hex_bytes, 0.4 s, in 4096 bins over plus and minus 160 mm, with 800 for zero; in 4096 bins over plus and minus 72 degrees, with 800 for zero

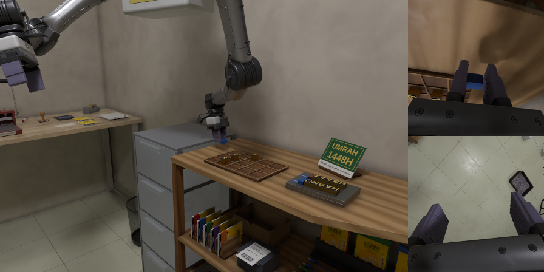R -441 57 733, 29 94 -19, 15 -24 -96, 94. L 72 350 1259, 14 98 -15, 72 0 69, 25. Camera 1260, 0 26 97, 100 0 0

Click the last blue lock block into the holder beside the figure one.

8008008008008008000007E27FD77F7FF7FE3CAFF8
